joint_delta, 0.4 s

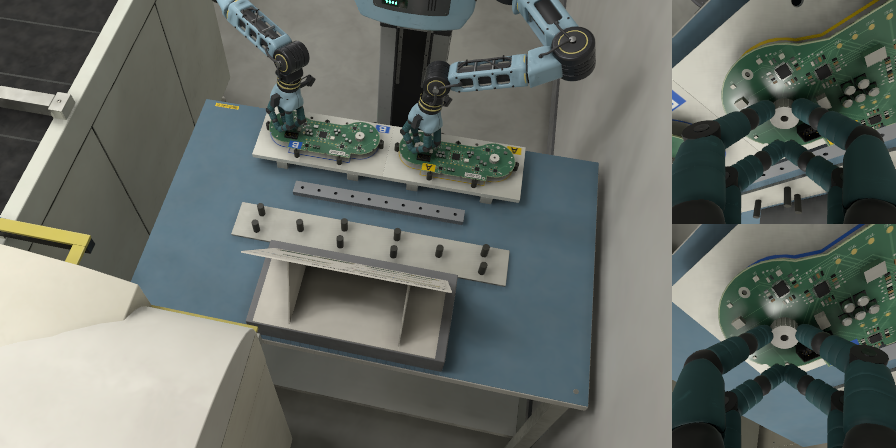R joints 61 73 -77 131 61 -84 1, 390 -276 79, 19 -12 -97, 53 85 0, 16, tips 18 -16 131, 19 17 130, -19 5 127, -19 -5 127. L joints 95 40 -112 126 71 -65 -32, 383 82 78, 18 -12 -98, 53 85 0, 12, tips 21 13 129, 19 -15 130, -19 -4 127, -19 6 126. Torso joints 738. Base. Camera 1472 163 1526, -49 -14 -86, -23 97 -3

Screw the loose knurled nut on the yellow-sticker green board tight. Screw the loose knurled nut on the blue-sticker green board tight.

R501498501496500499503508t501495500i500505500m500505500r500495500 L487481520499471438749508t500505500i500496500m500495500r500505500 B500500500
